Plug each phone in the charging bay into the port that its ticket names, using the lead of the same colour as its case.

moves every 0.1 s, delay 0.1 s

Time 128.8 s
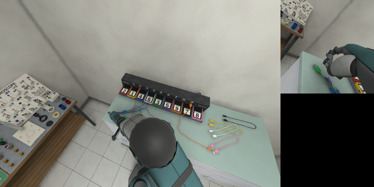C555 R454681323482596523441471575000t532578595i529609622m506540564e507560262 E560555

hold
hold
hold
R500495499
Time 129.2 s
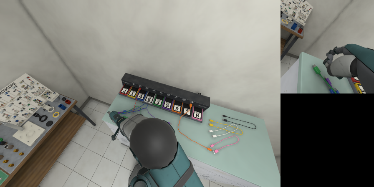C555 R454681323482596523441471575000t532578595i529610621m506540564e507560262 E560555

R500491499
R501493499
hold
hold
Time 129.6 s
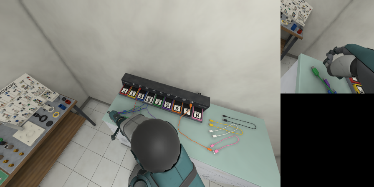C555 R454679323482596523441471575000t532578595i529610622m506540564e508558261 E560555

hold
R500500500t501498502i499500500
Rt499484516i495499501m500501501
Rt495457529i491498502m500501505
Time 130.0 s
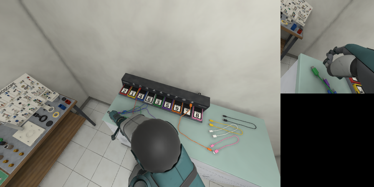C555 R454679323482596523441471575000t533577596i529610622m506540564e508558261 E560555

Rt489432527i491496502m501502507
Rt486430512i492496501m501501506
Rt487450500i494497501m500502505
Rt492474496m500502504
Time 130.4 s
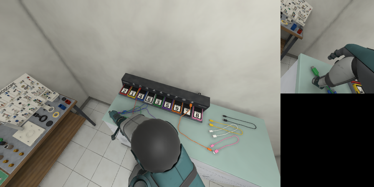C555 R454679323482596523441471575055t521504626i517606624m506542571e508558261 E560555

Ri499500500
hold
hold
R504499497493504500500t500511501i500484500
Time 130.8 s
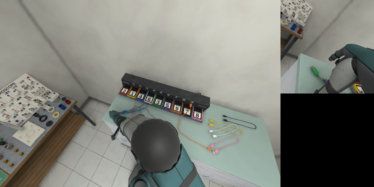C555 R454679323482596523441471575072t515488623i515606624m506544574e508558261 E560555

R507500493485509500500i500482498
R511500490477514500500t500513500i500485494
R513500488473518499500t500510496i501487484
R514500487472520498500t500511489i501489486
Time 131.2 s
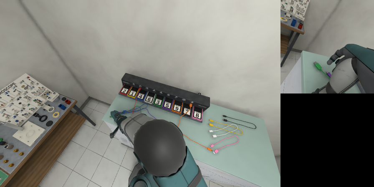C555 R458679319483599501454491588048t515502624i515585620m506544575e511554259 E560555

R515500486473521497500t501512484i501490491
R515500486474522495500t501510487i500497498
R515500486475523494500t501511492i501495499
R515500486476524492500t499503499i501495498m500500499
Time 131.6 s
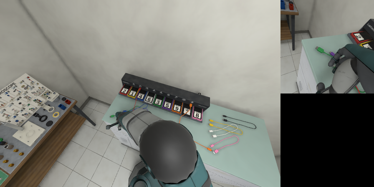C555 R464679311483593468484529594027t517516608i517574608m506544575e512552258 E560555

R515500486477525491500t500502499i500497500m500500499
R514500486478526489500t500503499m500499500
R514500485479525487500m500500501
R514500485480525486500t500505498i501493498m500500499
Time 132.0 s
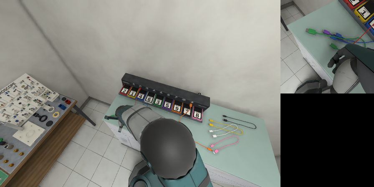C555 R469679304478582446524558578020t516522607i517570608m506543574e512555260 E560555

R514500485482525484500t500501500i500501500m500501500
R514500485483524482500i500502500
R514500485484524480500m500500501
R513500484485523479500
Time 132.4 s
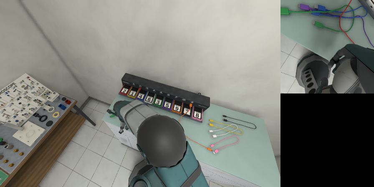C555 R476678297474572435562564545019t516524606i517570607m506544574e510560264 E560555

R513500484486522477500
R512500484487521475500
R512501484488520474500
R512501484490518472500
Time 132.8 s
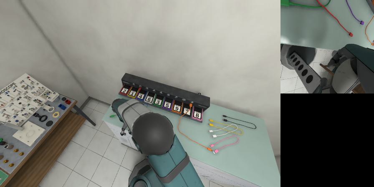C555 R481678291476567430590542509019t516523606i517570607m506544575e506568269 E560555

R513500485491516472500
R511500488492512476500
R508501491495508482500
R504501495497504490500
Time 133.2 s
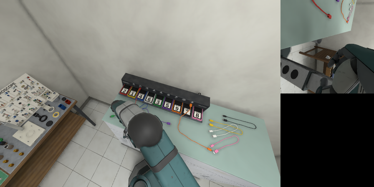C555 R487677285486566426599506486019t516523606i517570607m506544575e503577273 E560555

hold
hold
hold
hold
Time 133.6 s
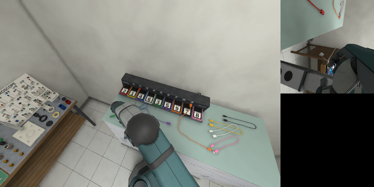C555 R487678284488566426599500484019t516523606i517570607m506544575e502578273 E560555

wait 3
B500500498
B499500491
B497500480
R501500500 B495500469
